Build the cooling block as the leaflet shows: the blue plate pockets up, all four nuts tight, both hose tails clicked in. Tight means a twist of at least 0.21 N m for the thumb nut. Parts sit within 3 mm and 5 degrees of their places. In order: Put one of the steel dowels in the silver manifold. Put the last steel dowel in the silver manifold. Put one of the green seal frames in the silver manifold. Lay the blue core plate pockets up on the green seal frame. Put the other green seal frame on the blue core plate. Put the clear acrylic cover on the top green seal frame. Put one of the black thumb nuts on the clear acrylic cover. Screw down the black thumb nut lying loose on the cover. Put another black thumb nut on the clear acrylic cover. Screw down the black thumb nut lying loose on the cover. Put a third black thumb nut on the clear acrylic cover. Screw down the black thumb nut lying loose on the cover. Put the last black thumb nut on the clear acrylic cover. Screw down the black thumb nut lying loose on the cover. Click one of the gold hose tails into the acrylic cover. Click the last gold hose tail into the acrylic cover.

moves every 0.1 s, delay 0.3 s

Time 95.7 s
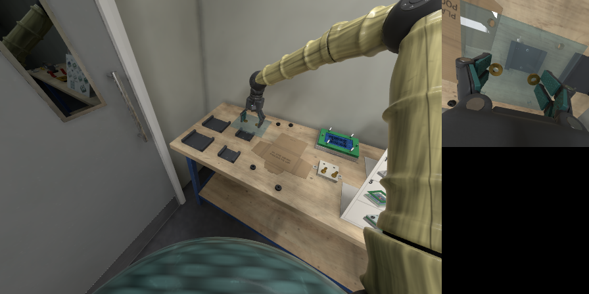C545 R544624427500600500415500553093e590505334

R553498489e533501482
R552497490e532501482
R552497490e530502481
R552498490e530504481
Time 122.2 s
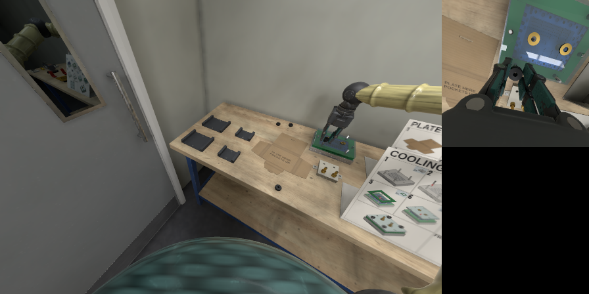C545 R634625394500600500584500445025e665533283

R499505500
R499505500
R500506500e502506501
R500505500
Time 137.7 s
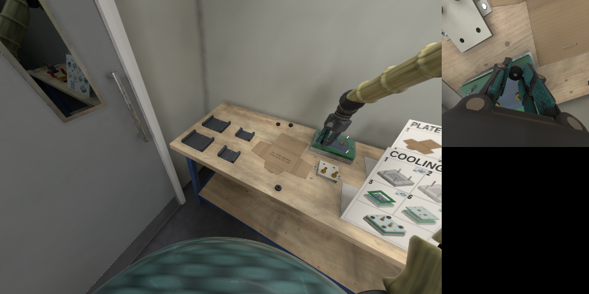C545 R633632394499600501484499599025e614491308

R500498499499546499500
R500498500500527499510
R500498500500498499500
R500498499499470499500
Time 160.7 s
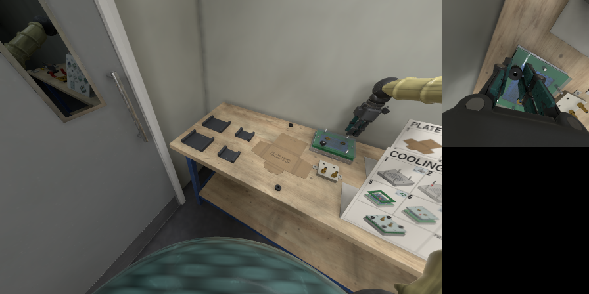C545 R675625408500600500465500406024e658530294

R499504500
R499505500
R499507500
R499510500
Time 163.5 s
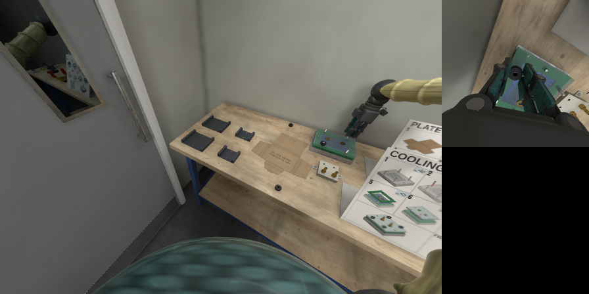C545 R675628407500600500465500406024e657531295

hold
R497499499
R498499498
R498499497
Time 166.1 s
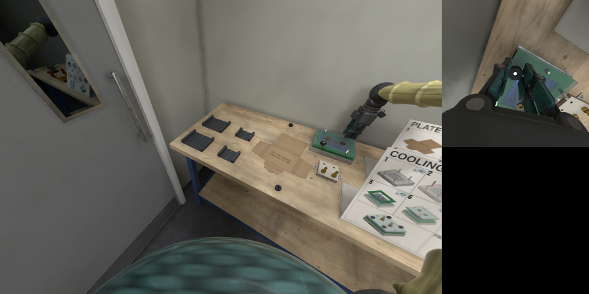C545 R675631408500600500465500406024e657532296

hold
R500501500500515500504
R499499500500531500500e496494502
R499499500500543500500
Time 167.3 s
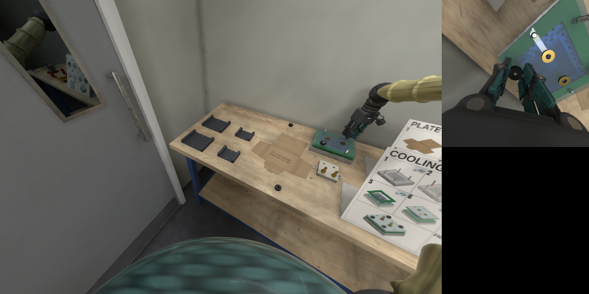C544 R674631408500600500400500509024e649523301

R499498501500558500500e479487515
R499498501500559500500
R499498501500559500500
R500498501500560500500e474489518
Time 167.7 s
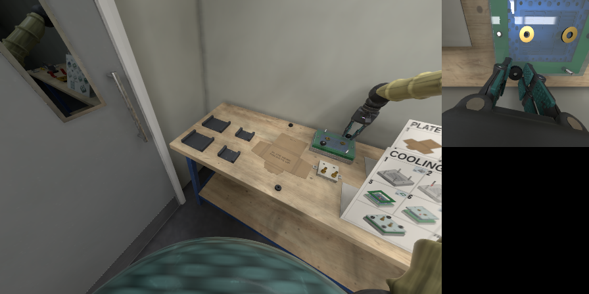C545 R675631408500600500442500581024e642517306

R500498501500560500500
R500498501500560500500
R500498501500559499500e472495519
R500498501499554499500
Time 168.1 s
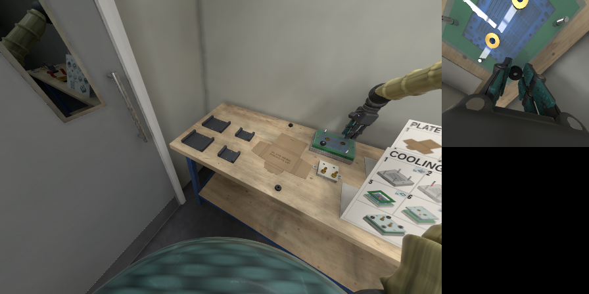C545 R675631408499600500527500596024e632512313

R500498501499545500500
R500498501500525500510
R500498500500495499500
R500499499500468499500
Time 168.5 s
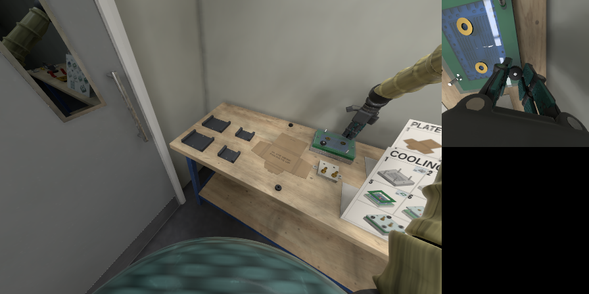C545 R675631408499600500590501545025e620510321

R500500499500451499500e525502482
R499500500500443500500
R499500499500441500500
R499499500500441500500
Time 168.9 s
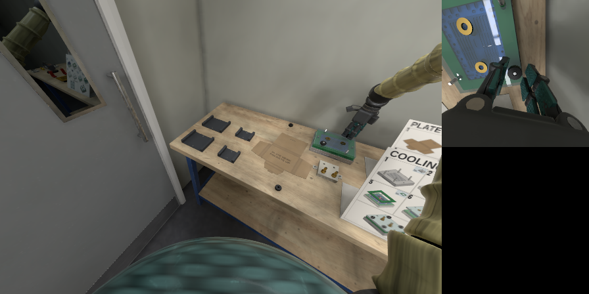C545 R675630408500600500580500560035e619509321

R499499500500441500500e528510482
R499499499500440500500
R500500499500441500500
R499500500500442499500e523514484
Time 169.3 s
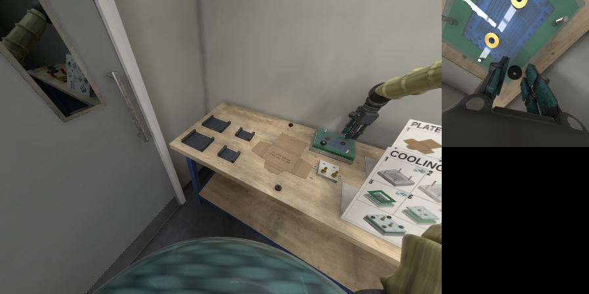C545 R675630408500600500505500600035e631512313

R499499500500443499500
R499499499500443500500
R499499500500444500500
R499500500500444500500e518516488
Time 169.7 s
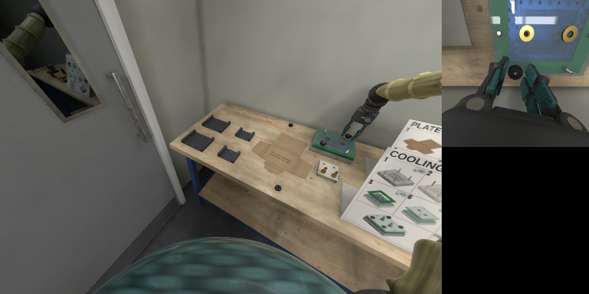C545 R675631408500600500426500567035e642517306

R499500500500444500500
R500500499500446500500
R499500500500446500500e514515491
R498499500500447499500
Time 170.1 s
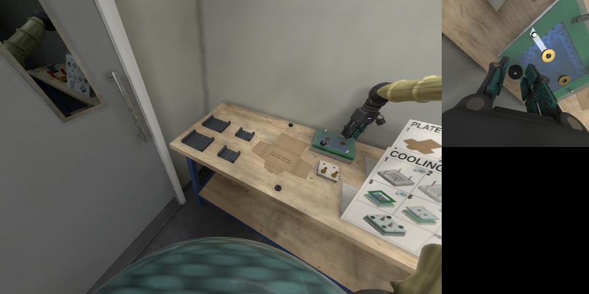C545 R675631408500600500401500488035e650523301

R499499500500453499500
R499499499500461500483
R499500500500487500500e504506497
R499499500500517500500
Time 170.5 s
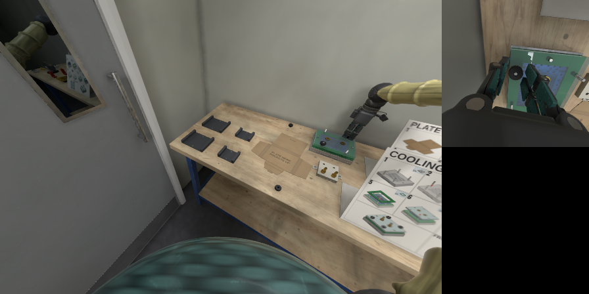C545 R675631408500600500439500421035e655530297

R500500500500539500500
R500500500500550500500
R500500500500554500500e489488507
R500500500500554500504
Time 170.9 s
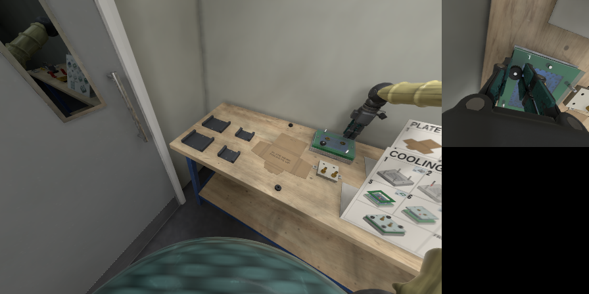C544 R674631408500600500442500419025e657531296

R500499500500555500500
R500499500500556500500e485485510
R499499500500556500500
R500499500500556500500
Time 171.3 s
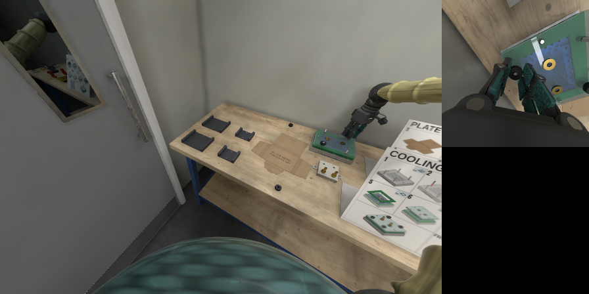C544 R675631408500600500401500485024e652526299

R500499500500557500500e481487513
R500499500500558500500
R500499500500559500500
R500499500500559500500e476488517
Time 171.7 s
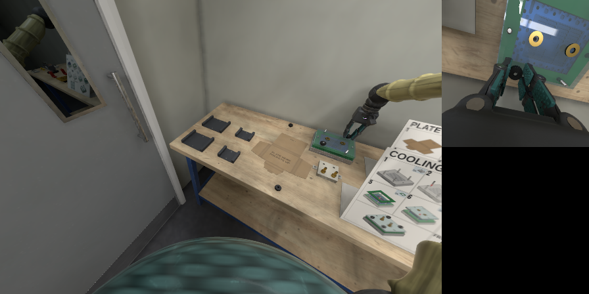C544 R675631408500600500423500564024e645519304

R500499500500559500500
R500499500500559500500
R500499500500560500500e473492519
R500499500499559500500
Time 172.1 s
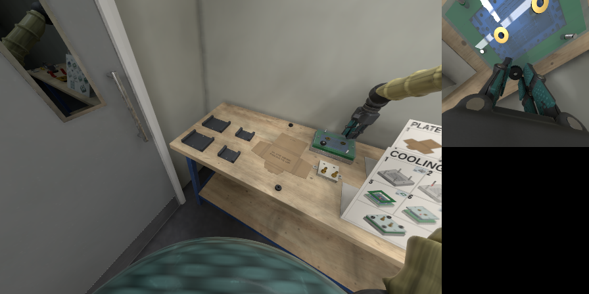C545 R675631408500600500500500600025e635513310

R500499500499556500500
R500499500499548499500e476497517
R500498501499535499500
R500498500500518500500
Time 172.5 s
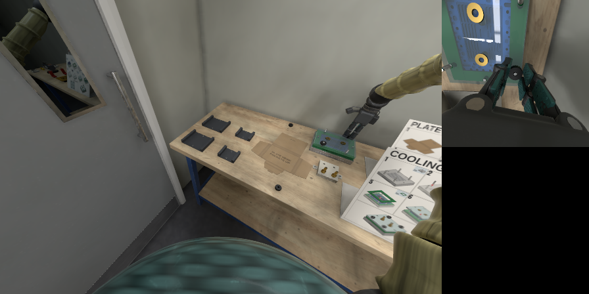C544 R675631408499600500578500563025e624510318

hold
R500498500500501499500
hold
hold
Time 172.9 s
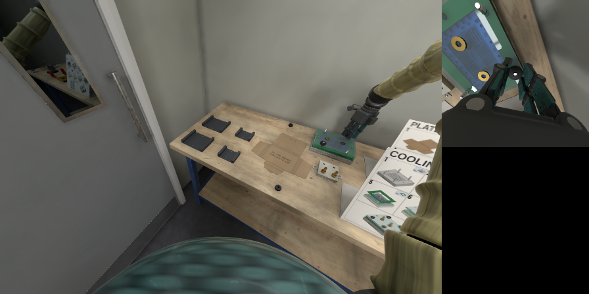C545 R675631408499600500597501525025e617510323

R500498500500484500510
R500499500500468500500
R500499500501454499500
R499499500500445500500e527504481
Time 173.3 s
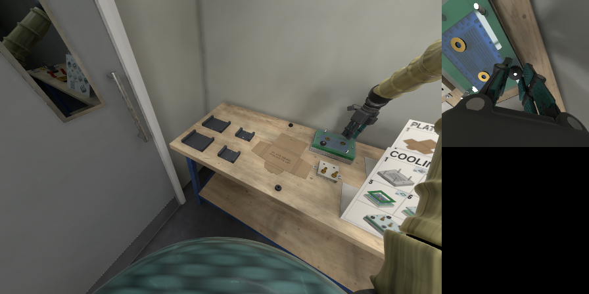C545 R675631408500600500596500526025e616510323

R499499500500441500500
R500500500500441500500
R499500500500441500500e527509481
R498499500500441500500
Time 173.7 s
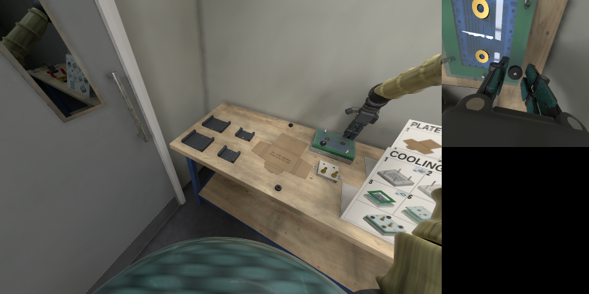C545 R675631408500600500555500584035e625510318

R499499499500441500500
R499500499500441500500e524514483
R499500500500442500500
R500499500500444500500
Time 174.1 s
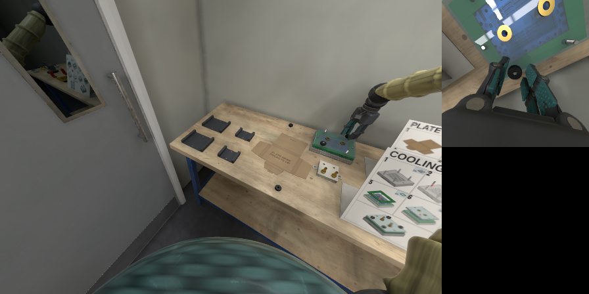C544 R675631408500600500469500595035e636514310

R499499500501444500500e520515486
R498500499501444500500
R500500499500444499500
R499500500500446499500e514514491
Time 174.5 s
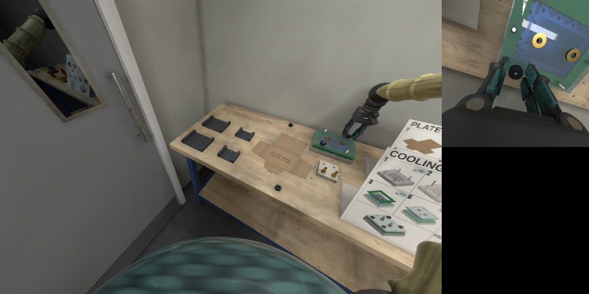C545 R675631408500600500408500538035e645520304

R498500500500446500500
R499499499500446500500
R500499500500450500500e510513493
R499499500500457500500
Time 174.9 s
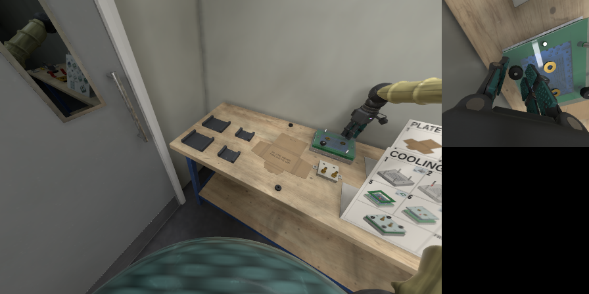C545 R675631408500600500410500457035e653526299

R499500500500476500483
R499499500500506500500
R499499500500531500500e496494502
R499498500500546499500
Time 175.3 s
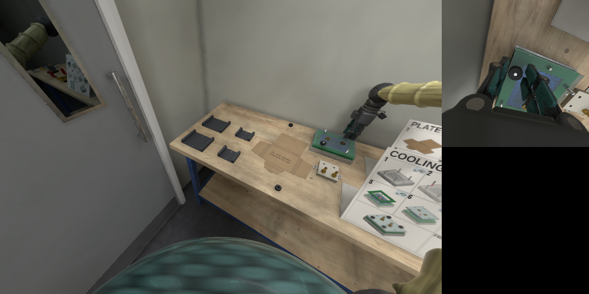C545 R675631408500600500457500410035e657532296

R499498500500552500500
R499498500500554500500e488486507
R499498500500554499504
R499498500500555500500
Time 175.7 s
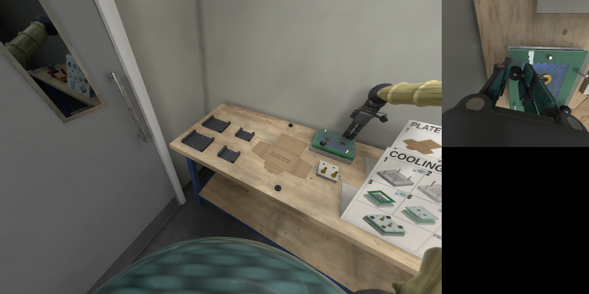C544 R675632408500600500420500441024e655530297

R499498500500556500500e485486510
R499498500500556500500
R500498500500556500500
R499498500500557500500e480486514
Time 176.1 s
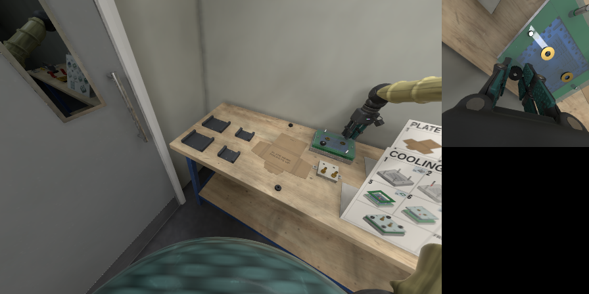C545 R675632408500600500402499519024e650523301

R499498500500558500500
R500498500500559500500
R500498500500560500500e476488517
R499498500500560500500
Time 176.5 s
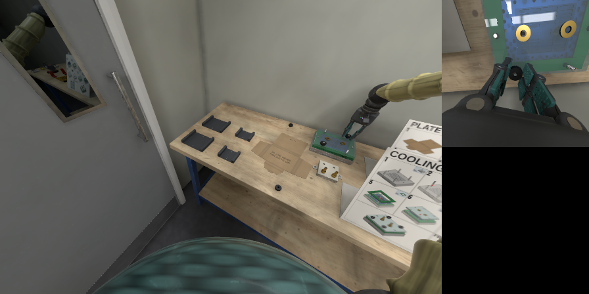C545 R675631408500600500450500586025e642517306

R500498500500559500500
R499498500499559500500e472493519
R499498500499558500500
R500498500500551500500
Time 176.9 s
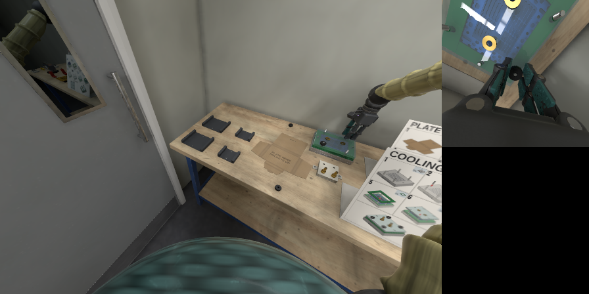C544 R674632408499600501536500593025e631512313

R500498500500540500510
R500498500499513499500
R499498500499482499500e508500494
R499499498500459500500
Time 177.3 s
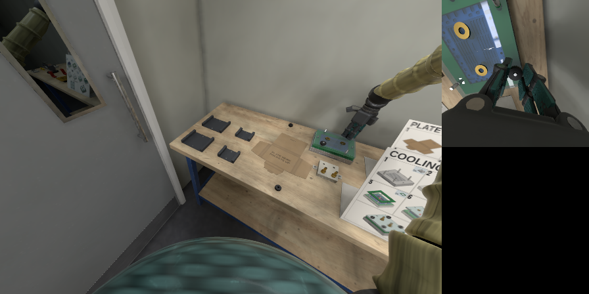C545 R675632408499600501592500539025e620510321

R500500499500447500500
R500500499500442499500e527506481
R499499500500441499500
R499499500500441500500
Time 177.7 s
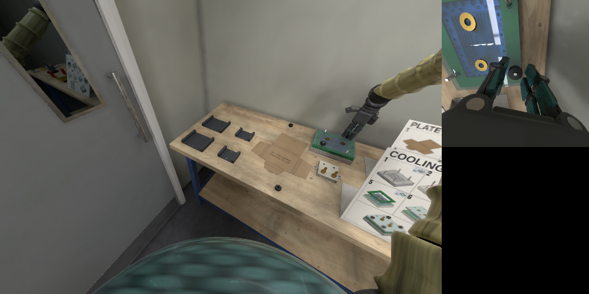C544 R675631408500600500575500567035e622510319

R499500500500441500500e527512483
R500500500500440500500
R500499499500441500500e525514483
R499499499500443500500
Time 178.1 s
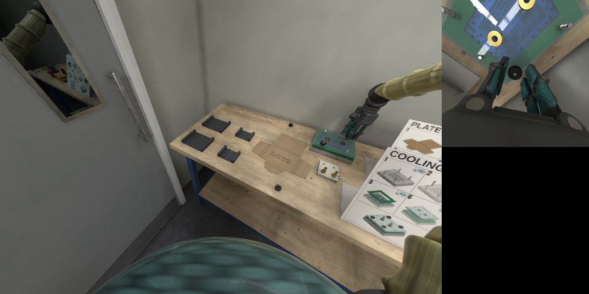C544 R675631408500600500496500600035e633513312

R499499500500443499500
R499500500500443499500e520516487
R499500500500443500500
R500500499500445500500
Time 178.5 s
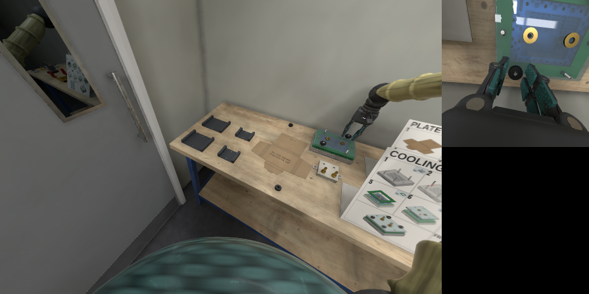C545 R675631408500600500420500560035e644518305

R499500500500446500500
R498499500500446500500e514515491
R498499500500446499500
R500499500500448499500
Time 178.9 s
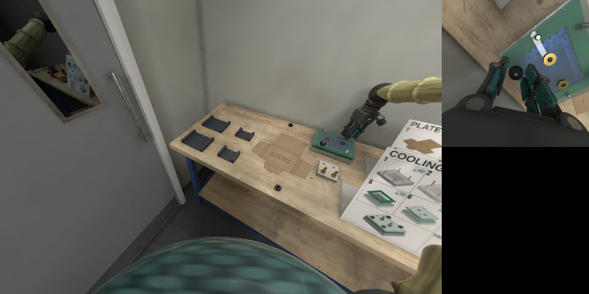C545 R675631408500600500402500481035e651525300

R500500500500455500500e509513494
R499500500500471500483
R499499499500500500500
R499498499500527500500
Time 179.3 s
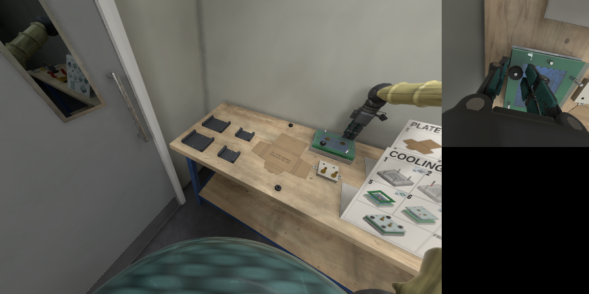C545 R675631408500600500445500417035e656530297

R499498500500544500500e493490504
R499498500500552500500
R499498500500554500500
R499498500500554500504e488486507
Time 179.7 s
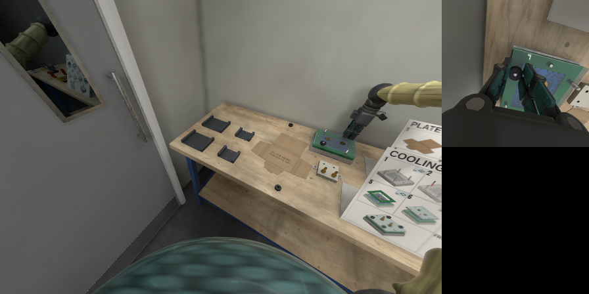C545 R675632408500600500436500423025e657531296

R499498500500554500500
R500498500500556500500
R500498500500557500500e483485511
R499498500500556500500
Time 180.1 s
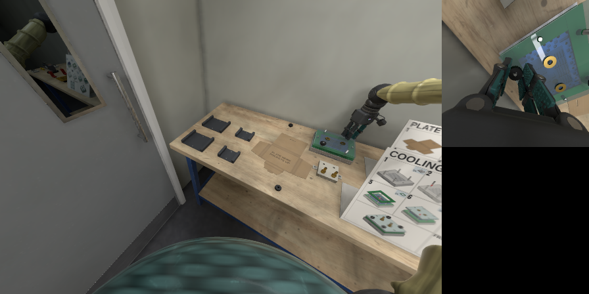C545 R675632408500600500400500493024e652526299

R499498500500557500500
R499498500500559500500e479486514
R499498500499559500500
R500498500500560500500
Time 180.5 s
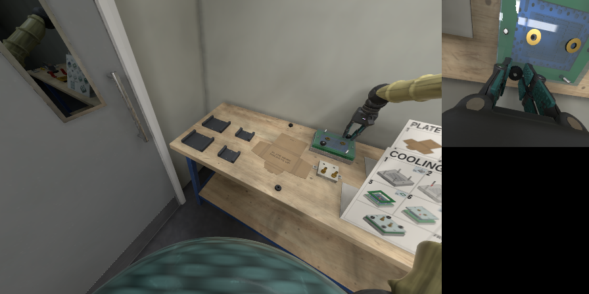C544 R674632408500600500429499570025e645520304

R499498500500560500500e474488517
R499497500500559500500
R499497500500559500500
R499497500499559500500e472494520
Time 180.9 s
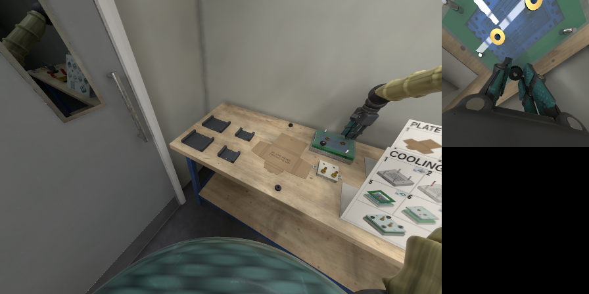C545 R675632408500600500510500600025e635514311

R499497500499552500500
R499497500500543500500
R500497500500529499500
R499497500500512499500
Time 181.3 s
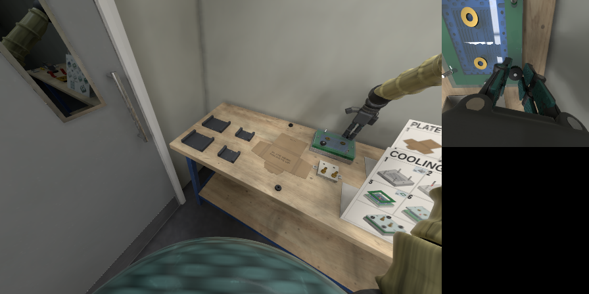C545 R675632408499600500583500556025e624510318

hold
R500497500500500500500
hold
R499499500500500500500
